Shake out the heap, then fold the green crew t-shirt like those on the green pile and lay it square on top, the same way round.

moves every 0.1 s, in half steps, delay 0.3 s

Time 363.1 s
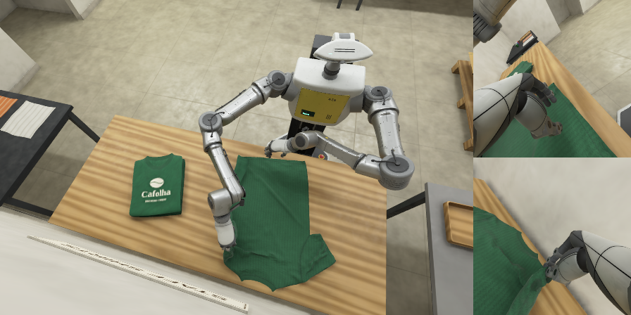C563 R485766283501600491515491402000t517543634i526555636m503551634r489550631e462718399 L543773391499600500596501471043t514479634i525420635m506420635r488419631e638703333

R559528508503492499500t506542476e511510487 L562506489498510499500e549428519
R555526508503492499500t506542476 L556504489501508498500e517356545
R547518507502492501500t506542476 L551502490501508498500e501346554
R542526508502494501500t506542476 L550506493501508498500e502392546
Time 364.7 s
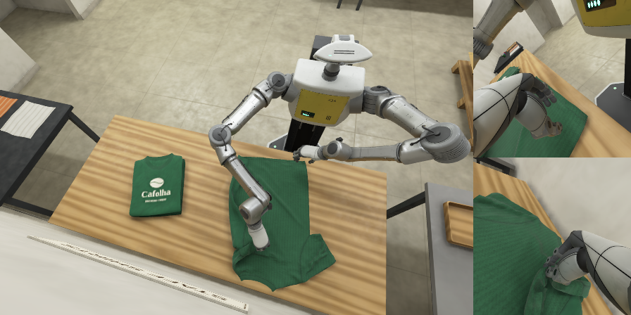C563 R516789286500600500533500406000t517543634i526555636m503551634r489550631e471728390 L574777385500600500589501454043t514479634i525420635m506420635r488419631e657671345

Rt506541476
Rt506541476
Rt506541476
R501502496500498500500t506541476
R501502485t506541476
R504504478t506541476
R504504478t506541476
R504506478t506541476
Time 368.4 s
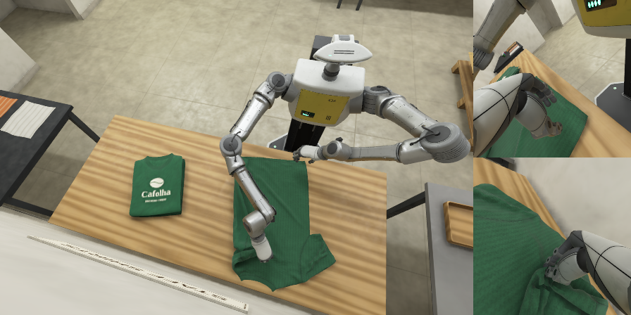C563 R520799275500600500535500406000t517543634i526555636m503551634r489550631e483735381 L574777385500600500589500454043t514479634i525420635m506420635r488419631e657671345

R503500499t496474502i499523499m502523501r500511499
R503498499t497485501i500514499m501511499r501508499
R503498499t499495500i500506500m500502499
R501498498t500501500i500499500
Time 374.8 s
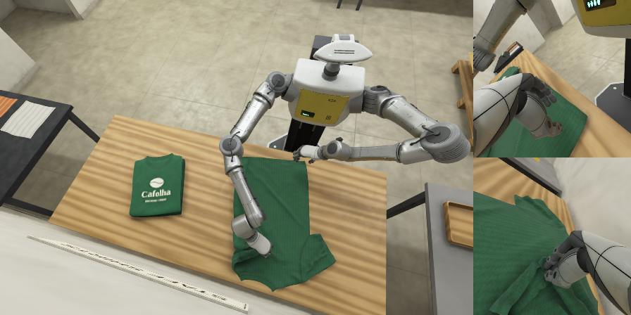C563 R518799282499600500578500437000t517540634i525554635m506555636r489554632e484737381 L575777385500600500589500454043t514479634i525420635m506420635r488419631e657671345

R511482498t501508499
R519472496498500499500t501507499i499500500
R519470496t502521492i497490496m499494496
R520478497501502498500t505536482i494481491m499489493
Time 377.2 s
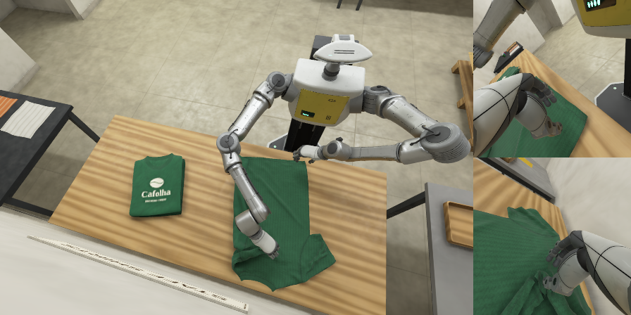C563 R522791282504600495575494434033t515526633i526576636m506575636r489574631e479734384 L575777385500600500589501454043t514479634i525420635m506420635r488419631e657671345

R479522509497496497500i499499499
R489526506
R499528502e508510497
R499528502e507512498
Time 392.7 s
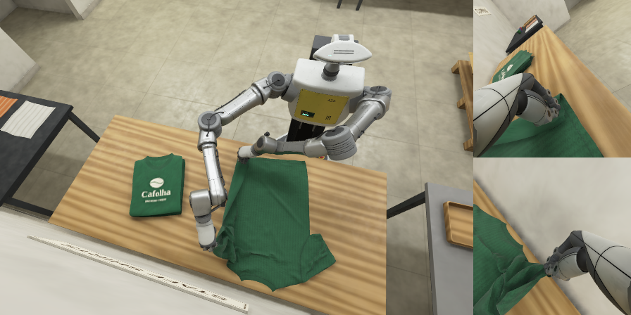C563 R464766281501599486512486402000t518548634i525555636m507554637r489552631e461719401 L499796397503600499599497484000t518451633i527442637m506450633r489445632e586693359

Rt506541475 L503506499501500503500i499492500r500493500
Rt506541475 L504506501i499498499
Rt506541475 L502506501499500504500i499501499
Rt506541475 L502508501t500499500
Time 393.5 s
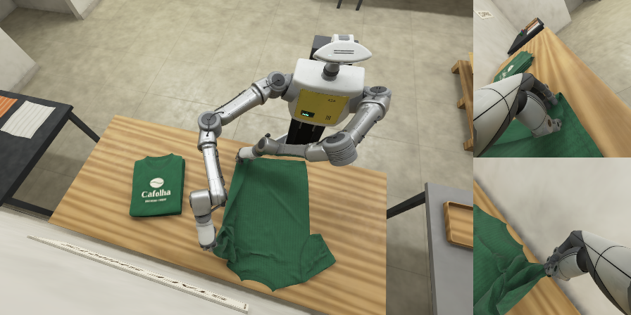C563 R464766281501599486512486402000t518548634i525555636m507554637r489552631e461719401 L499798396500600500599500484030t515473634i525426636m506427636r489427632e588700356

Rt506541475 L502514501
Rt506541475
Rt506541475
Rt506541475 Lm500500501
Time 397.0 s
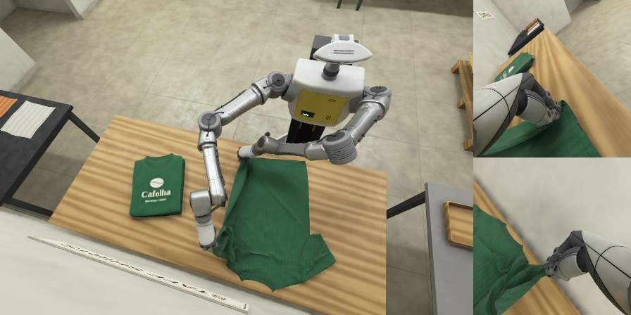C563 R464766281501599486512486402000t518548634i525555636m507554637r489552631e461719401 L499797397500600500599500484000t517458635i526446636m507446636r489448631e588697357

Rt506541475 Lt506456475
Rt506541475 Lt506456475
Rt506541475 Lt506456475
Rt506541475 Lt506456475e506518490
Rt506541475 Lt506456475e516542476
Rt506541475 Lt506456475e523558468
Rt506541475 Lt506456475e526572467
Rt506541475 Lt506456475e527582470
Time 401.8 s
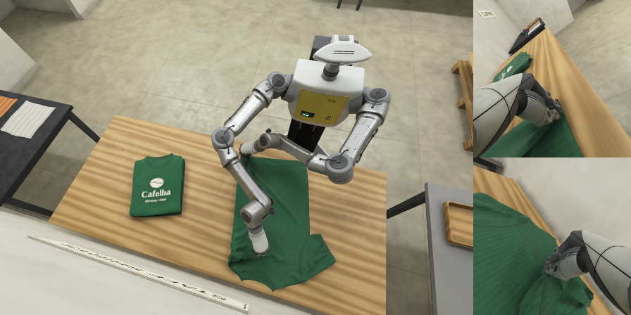C563 R517790280501600497525497403000t518548634i525555636m507555637r489552631e475729387 L501798403500600500599500487000t517458635i526446636m507446636r489449631e595725348

Rt506541475 Lt506455474
Rt506541475 Lt506455474
R499500502t506541475 Lt506455475
R499500502t506541475 Lt506455475
Rt506541475 Lt506455475
Rt506541475 Lt506455474
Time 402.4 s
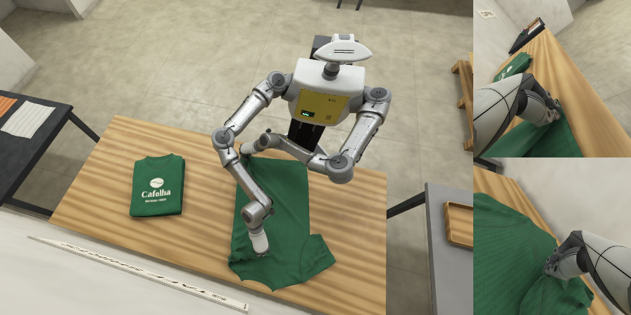C563 R517790280501600497525497403000t518548634i525555636m507555637r489552631e475729387 L501798403500600500599500487000t517458635i526446636m507446636r489449631e595725348

Rt506541475 Lt506455474
R507506503500498500500t506541475 L504502501t506455475
R515518506502498501500t506541475 L504506501t506455475
R518528509502496501500t506541475 L504508501500498500500t506455475
R520532510502496501500t506541475 L506510502t506455474
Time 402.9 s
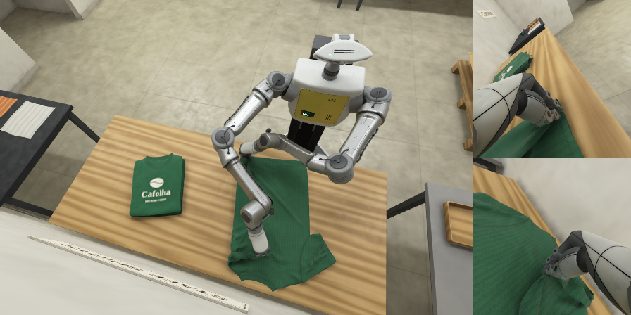C563 R517790280501600497526497403000t518548634i525555636m507555637r489552631e475729387 L501798403500600500599500487000t517458635i526446636m507446636r489449631e595725348

R520532510504496501500t506541475 L506510502t506455474
R521530508t506541475 L506508502t506455475
R515520506502498501500t506541475 L504506501500500500500t506455475
R509510504t506541475 Lt506455475
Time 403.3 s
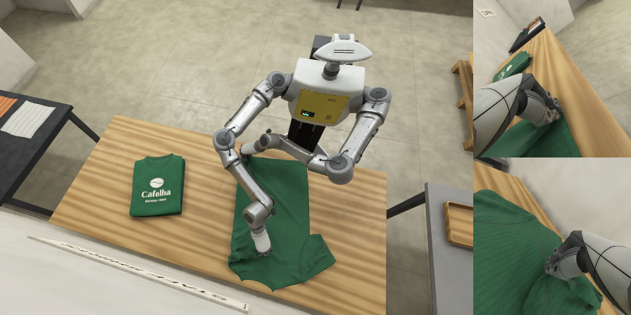C563 R520796282501600499528499404000t518548634i525555636m507555637r489552631e476732386 L502800404500600500599500488000t517458635i526446636m507446635r489449631e595727348

Rt506541475 Lt506455475
Rt506541475 Lt506455475
Rt506541475 Lt506455475
Rt506541475 Lt506455475
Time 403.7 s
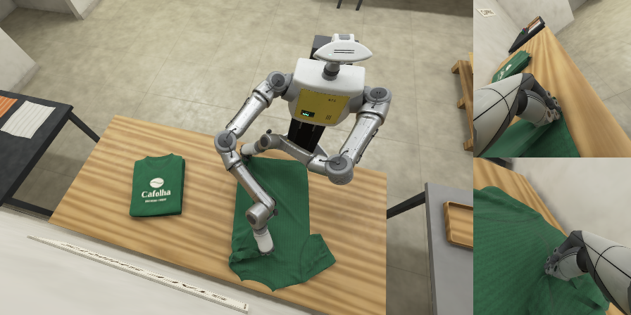C563 R522799282500600500529500404000t518548634i525555636m507555637r489552631e477734386 L502801404500600500599500488000t517458635i526446636m507446635r489448631e596728348

Rt506541475 Lt506455475
Rt505538477i494479489m498485491r500501500 Lt506458477i492524488m499512493r500499500
R502500501t501519490i498493495m499498496r499510501 L502500501t502476489i496509495m499500497r500490501
R503498499t498490498i500512499m499511497r500517501 L504500501t498504497i499488500m499483500r500482501
R503498497t496476500i501521500m500525501r500520500 L504498501t497519500i500480501m499478501r500480500
R503498497t495471501i500519501m500522500r500513499 Lt496524501i499478499m499479501r500488499
R503500497t497480502i499513501r500510499 L503498499t497519501m499489500r500489499
R503498497499500502500t499493501m500503499r500507500 Lt499506500i499494499m499497500r500493500
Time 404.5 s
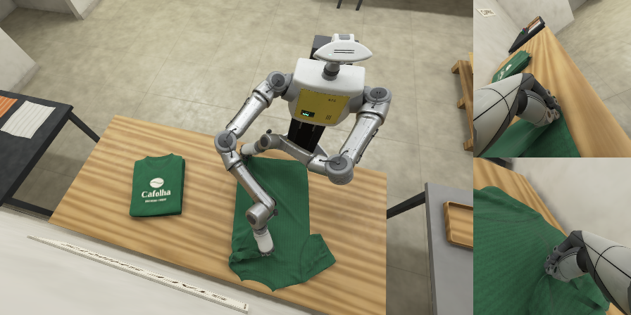C563 R522799282500600500529500404000t518546632i526560634m506561635r489564632e478734385 L502801404500600500599500488004t517457633i525439636m507436635r489436632e596728348

R503498497t500500501 L504498501t500499500
Rt500502500m500499500 Li500502500m500501500
R503500499 L504500501i500501500
R503498497 L503500499
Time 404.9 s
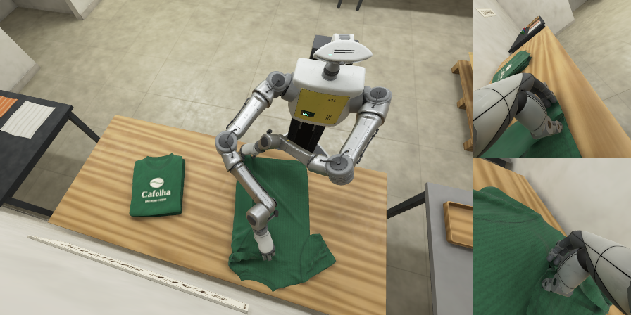C563 R523799281500600500529500404040t514522635i525578636m507579636r489578631e478734384 L502800403500600500599500488042t514479634i525420635m506421636r489422631e596727348

R503498497 L504500500
R505498498 L504498501
hold
R502500501
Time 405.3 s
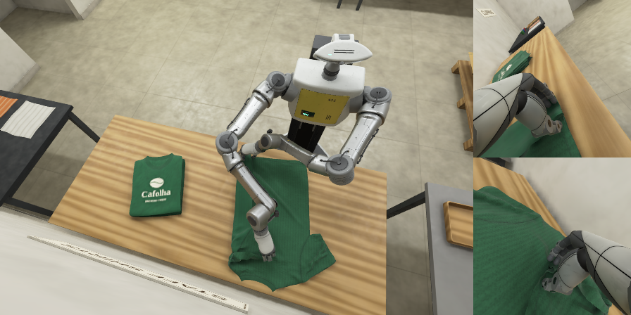C563 R523798280500600500529500404038t514524634i525578636m507578636r489579632e479733384 L503800403500600500599500488039t514476634i525422635m506422636r489421631e596727348

hold
hold
hold
hold
hold
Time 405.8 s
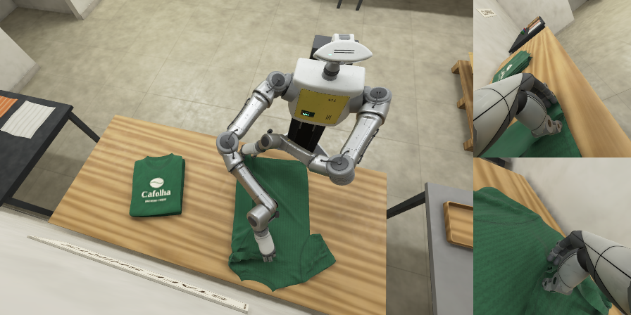C563 R523798280500600500529500404038t514524634i525578636m507578636r489579632e479733384 L503800403500600500599500488039t514476634i525422635m506422636r489421631e596727347

hold
R504480500t500501500i500499500m500499500r500499500 L504482501t500498500m500501500r500501500
R507462498 L506462500t500499500i500501500
R510450497500500500500 L507450498
R513454499 L513452499500502500500
R534460494498496499500e514474486 L535460492500506500500
R559470491496494499500 L563468486500510500500e555460470
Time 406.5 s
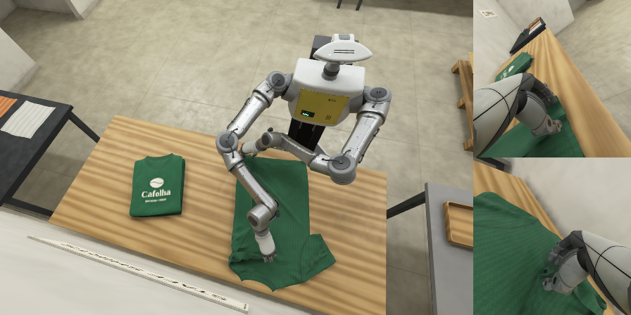C563 R524792279500600500529500404037t514524634i525577636m507577636r489578632e479730383 L504793403500600500599500488037t514475634i525422635m506423636r489422631e597722347

R576474486496492499500 L580470481500512500500
R578476487496492499500 L583470480501514498500
R573476487496492499500 L581472480501514498500
R573480489494492498500 L578476481501514498500
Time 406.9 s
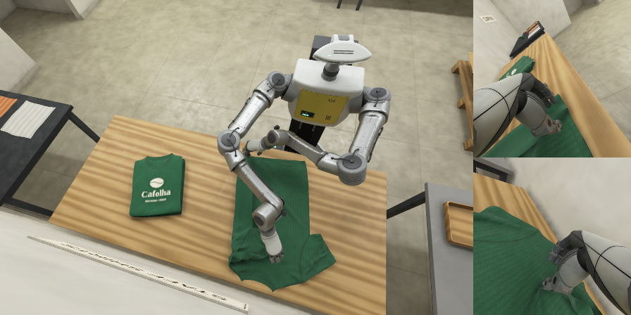C563 R534785277501600498532498405036t514524634i525577636m507577636r489578632e483727380 L514786400499600500598501482037t514475634i525423635m506423636r489422631e607714342

R572488491494492498500 L579488485501512498500
R569498492496494499500 L575500488501512498500e563476486
R569506494496494499500 L575508490500512496500e561478487
R569506494496494499500 L574508492500512496500e557478492
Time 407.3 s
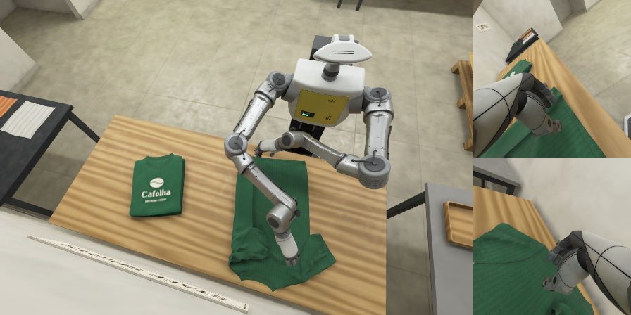C563 R549781275502600495538495408036t514524634i525577636m507577636r489578632e491726375 L530781396499600500596501473037t514475634i525423635m506423636r489422631e622708336

R567508493496494499500 L574508492500512496500e564482490
R567506493496494499500 L574508492499514497500e565480493
R567506493494494498500 L574508492500512496500
R567508493494494498500 L571510493500512496500
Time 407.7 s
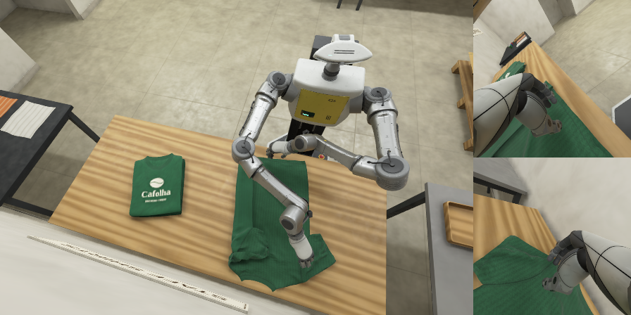C563 R563782273503600493541492409036t514524634i525577636m507577636r489578632e499728371 L545782394501600500594499465037t514475634i525423635m506423636r489422631e635705334

R568518496496494499500 L570520495499514497500e541450509
R570526495496494499500e553516486 L569530499498516499500e516412519
R574530496495494496500e558520488 L575536501501516498500e503410527
R579534496495494496500 L583542502501518498500e510440519
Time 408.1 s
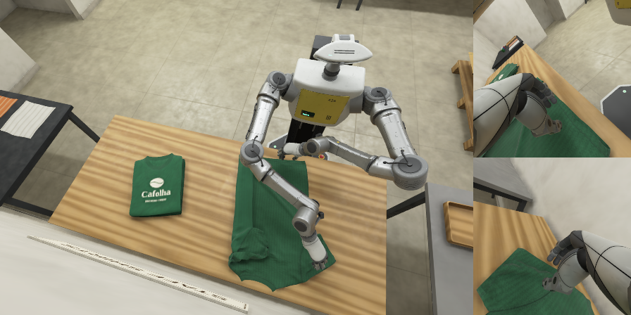C563 R577784271505599491545490411036t514524634i525577636m507577636r489578632e509731368 L560784392502600499590497456037t514475634i525423635m506423636r489422631e647700334

R563528496496494499500 L568534502501516498500e514472509
R533514498 L534518500
L506506502
L497502503
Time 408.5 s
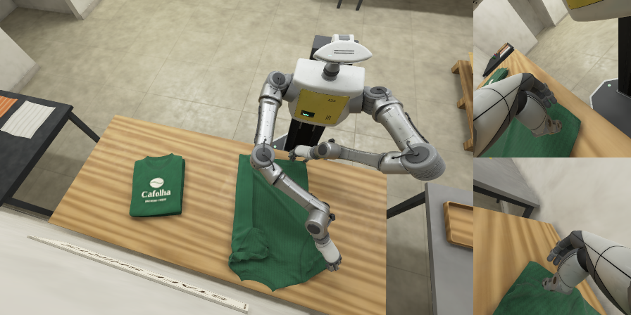C563 R592791270507599489549487414036t514524634i525577636m507577636r489578632e521735366 L575792392502600498584497446037t514475634i525423635m506423636r489422631e650688337

hold
hold
hold
R499502504 L497502501
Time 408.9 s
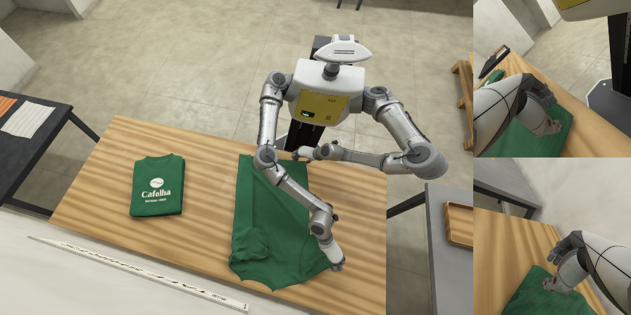C563 R593791269507599488549486414036t514524634i525577636m507577636r489578632e521735366 L576792392503600498584497445037t514475634i525423635m506423636r489422631e650687337

hold
hold
hold
R509516493502502501500 L507516498
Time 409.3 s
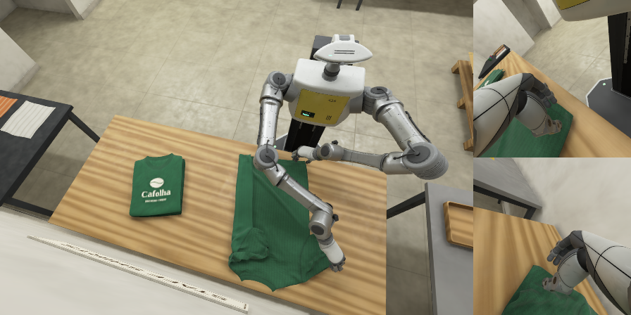C563 R593791270507599488549486414036t514524634i525577636m507577636r489578632e521735366 L576792392503600498584497445037t514475634i525423635m506423636r489422631e649687337

R519532484506504502500 L514530492501500503500
R528544477509506505500 L519536490503500503500
R528540478509506505500 L519536490502500505500
R517532489 L512530496
R505524498 L504526500
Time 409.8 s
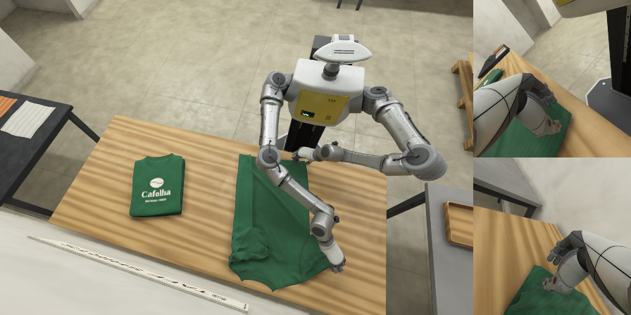C563 R595795267506599491548489413036t514524634i525577636m507577636r489578632e531737365 L577796391502600499584498445037t514475634i525423635m506423636r489422631e653693335

R497522501 L497522501
R499520502 L497522503
R501514503 L499514502
hold
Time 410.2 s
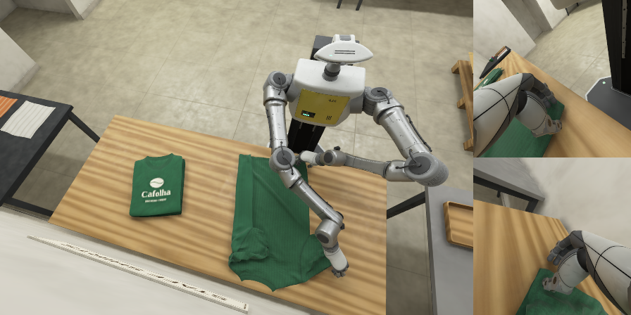C563 R598802265504600494546493412036t514524634i525577636m507577636r489578632e540740365 L580802390500600500583500445037t514475634i525423635m506423636r489422631e656700334

hold
hold
Rt500502500i500497500m500498500r500498500 Lt500498500i500501500m501501500r500502500
Rt501505500i500494500m500495500r500495500 Lt501495500i500504500m500505500r500505500
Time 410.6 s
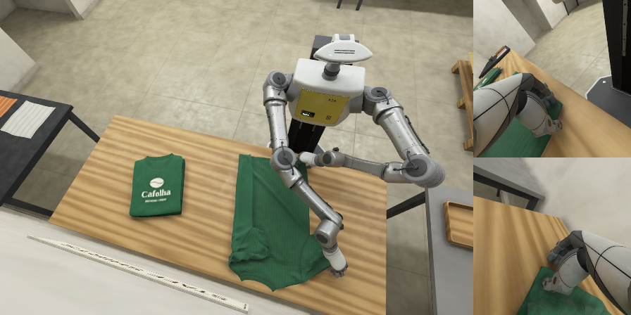C563 R598803265503600494546493412036t514524634i525577636m507577636r489578632e541740366 L579803390500600500584500445036t514475634i525423635m506423635r489422631e656702333

Ri500494500m500495500r500495500 Lr500505500
Rt501505500i500494500m500495500r500494500 Lt501495500i500504500m500505500r500505500
Rt501505500i500494500m500495500r500494500 Lt501495500i500504500m500505500r500505500
Rt501505500i500494500m500495500r500494500 Li500504500m500505500r500505500
Rt501505500i500494500m500494500r500494500 Lt501496500i500504500m500505500r500505500
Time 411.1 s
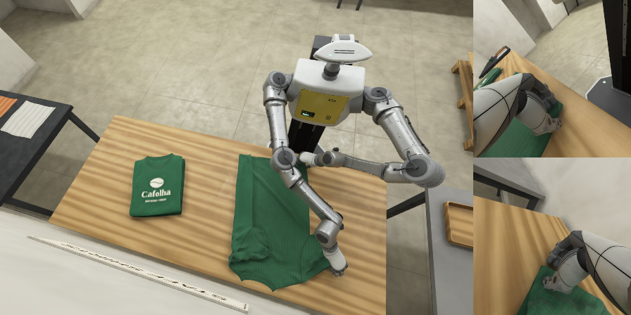C563 R598803265503600494546493412027t515528634i525570636m506572636r489572632e541740366 L579803390500600500584500445027t515471634i525426635m506428635r489428631e656702333

Rt501505500i500493500m500494500r500494500 Lt501496500i500504500m500505500r500505500
Rt501505500i500493500m500494500r500494500 Lt501495500i500504500m500505500r500505500
Rt501506500i500493500m500494500r500494500 Lt501495500i500504500m500505500r500505500
Rt501506500i500493499m500494500r500494500 Lt501495500i500504500m500505500r500505500
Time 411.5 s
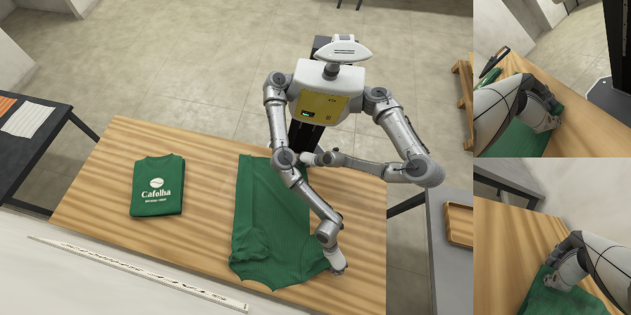C563 R598803265503600494546493412016t515532635i525563636m506565636r489564632e541740366 L579803390500600500584500445018t516466634i525431635m506433635r489434631e656702333

Rt501506500i500493499m500494500r500494500 Lt501495500i500504500m500505500r500505500
Rt501506500i500495499m500494500r500494500 Lt501495500i500504500m500505500r500505500
Rt501506499m500494499r500494500 Lt501495500i500504500m500505500r500505500
Rt501510497i498495498m500497498 Lt501495500i500504500m500505500r500505500
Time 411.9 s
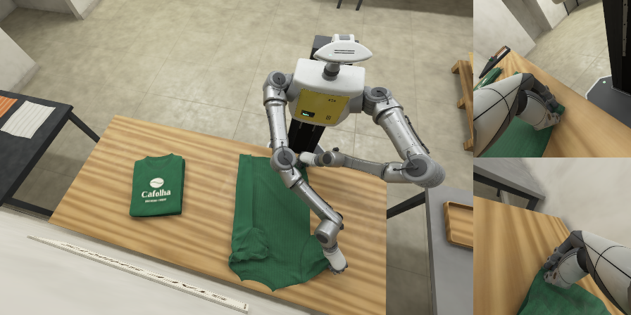C563 R598803265503600494546493412003t516537635i525554636m506558636r489557632e541740366 L579803390500600500584500445007t517460635i525436635m506439636r489440631e656702333

Rt503527490i496486494m499492496 Lt501494500i500504500m500506500r500505500
Rt506541480i493479489m499488493 Lt501493499i500505500m500506499
Rt506546476i492478488m499486492 Lt501493499i500505500m500501499
Rt506544476i491480489 Lt501496499i500506500
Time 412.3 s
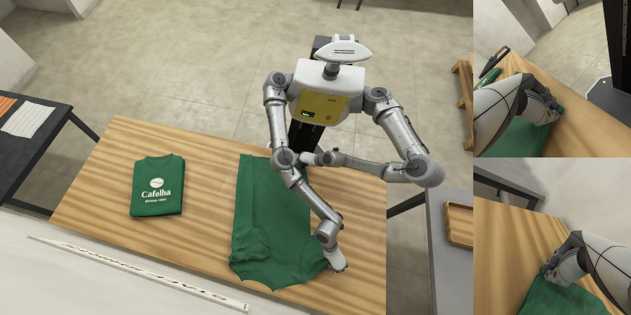C563 R598803265504600494546493412000t516538635i526551635m507555636r489551632e541740366 L579803390500600500583500445000t517457636i525440635m506443636r489446632e656702334

Rt506543476i491478488m498486492 Li500506499
Rt506542476i492476487 Lt502488497i499505498m500504499
Rt506542477 Lt503472489i497513494m499508497
Rt506542476 Lt506457478i495520490m499513494
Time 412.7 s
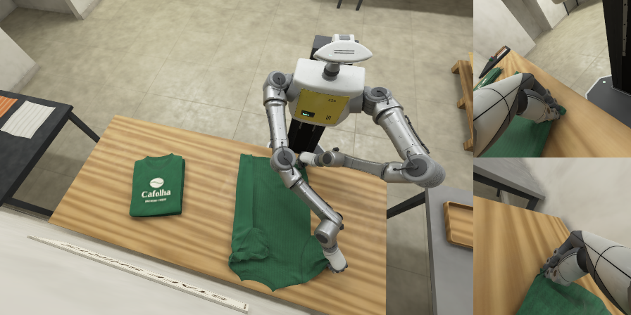C563 R598803265504600494546493412000t517542634i526553635m505553635r489551632e541741366 L579803390500600500584500445000t517456636i525444636m507443636r489448632e656702334

Rt506542476m499487493 Lt506455474i494522488m499514492
Rt506542476 Lt506458475
Rt506542476 Lt505460476i493525487m500505497
Rt506542477 Lt505462477
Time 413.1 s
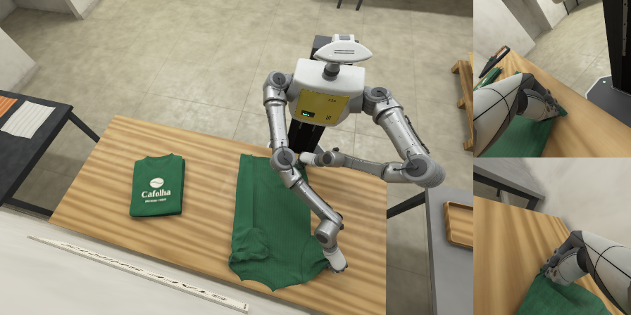C563 R598803265504600494546493412000t517542634i526553635m506553635r489551632e541741366 L579803390500600500584500445000t519449634i526443636m506452632r489448632e656702334

Rt506542477 Lt505462477
Rt506542477 Lt505462477i492527487
Rt506542477 Lt505462477
Rt506542477 Lt505462477
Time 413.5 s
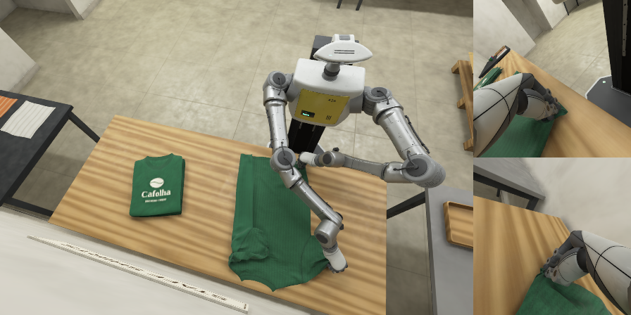C563 R598803265504600494546493412000t517542634i526553635m504552635r489551632e541741366 L579803390500600500584500445000t519446633i527442637m506455630r489448632e656702334

Rt506542477 Lt505462477
Rt506542477 Lt505461477
Rt506542477 Lt505461477
Rt506542477 Lt505461477i492528486
Rt506542477 Lt505461476
Rt506542477 Lt505461476
Rt506542477 Lt505461476
Rt506542477 Lt505461476
Rt506542477 Lt505461476
Rt506542477 Lt505461476
Rt506542477 Lt505461476
R497498503t506542477 L499502504t505461476
R492482503t506542477 L495494502t505461476
R486466503t506542477 L490488503t505461477
R483456504t506542477 L490482505t505462477
R483456504t506542476 L490480505t505462477
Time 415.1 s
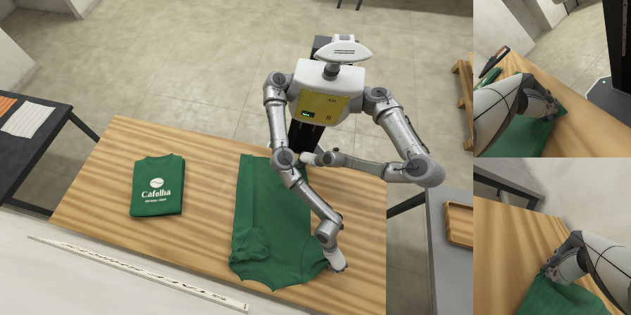C563 R597803265504600494546493412000t517542634i526553635m504552635r489551632e539740365 L579803390500600500584500445000t519446633i527442637m506456630r489448632e656701334

R486456503t506542476e478468496 L490480503t505462477
R488464504t506542476 L491484501t505462477
R492480503t506542477 Lt505462477
Rt506542477 Lt505462477
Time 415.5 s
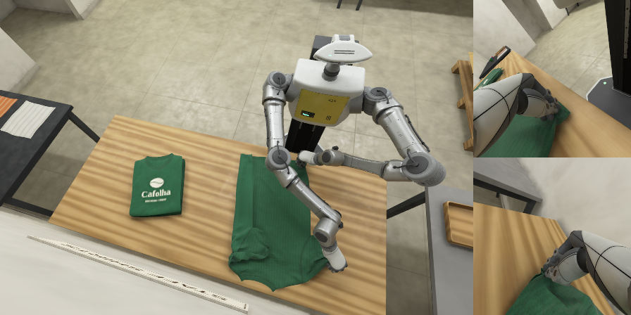C563 R594794265504600494546493412000t517542634i526553635m504552635r489551632e533735365 L577799390500600500584500445000t519445633i527441637m506456630r489448632e654696335

Rt506542476 Lt499508501i498504498m500490505r500496500
Rt506542476
Rt506542476 Lm500490505r500497500
Rt506542477 Lt500499499i497508498m500493504
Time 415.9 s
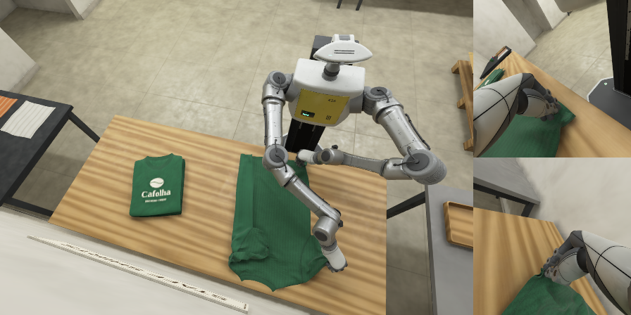C563 R593791265504600494546493412000t517542634i526553635m504552635r489551632e531733364 L576798390500600500584500445000t519446633i527441637m506456630r489448632e653695335

Rt506542477 Lt502483493i496514495m500499501
Rt506542476 Lt502490496i497510496m500497502
Rt506542476 Lt500498499i499506498m500495503
Rt506542476 Lt499503500i499503499m500494503
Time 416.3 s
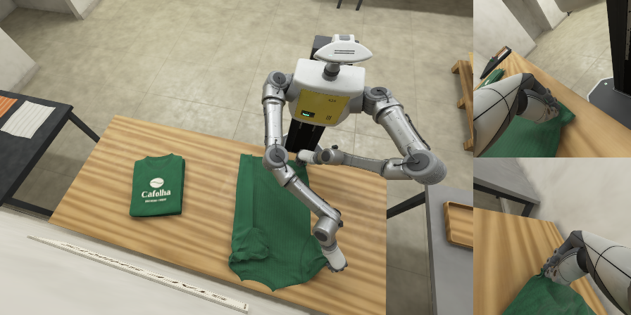C563 R593791265504600494546493412000t517542634i526553635m504552635r489551632e531733364 L576798390500600500584500445000t518451634i526442637m506451632r489445632e653695335

Rt506542476 Lt499504500i499503499
Rt506542477 Lt500503500
Rt506542477 Lt500500499i499504499
Rt506542476
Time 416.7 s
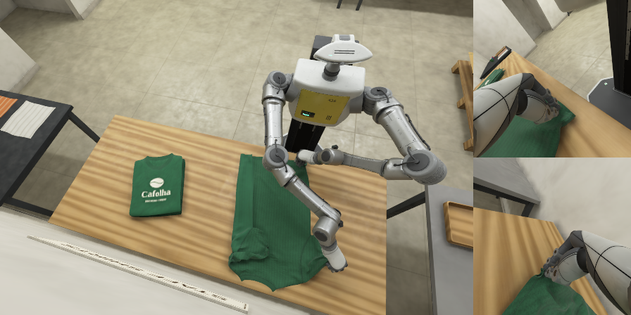C563 R593791265504600494546493412000t517542634i526553635m504552635r489551632e531733364 L576798390500600500584500445000t518451633i526442637m506451632r489445632e653695335

Rt506542476 L499502504500498500500t499505500i500499499m500491503r500496500
Rt506542476 L499502504502496501500t497515501i502487501m500482503r500488500
Rt506542476 L499502504502496501500t496521501i500487499m500479503r500484500
Rt506542476 L499504504500496500500t497518501i500484500m500484501r500489499
Rt506542476 L498504506499496502500t498510500i499491499m500491500r500491500
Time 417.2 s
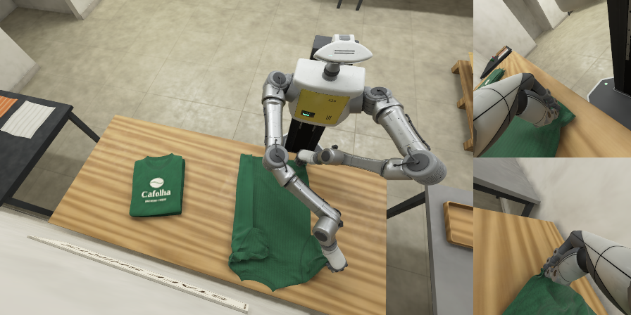C563 R593791265504600494546493412000t517542634i526553635m504552635r489551632e531733364 L576798390500600500584500446000t517457633i526440636m506442635r489440631e654696335

Rt506542476 L498504506501496503500i499495500
Rt506542476
Rt506542476 L500506504500496500500t500499500
Rt506542476 L499512504i500501500m501500500
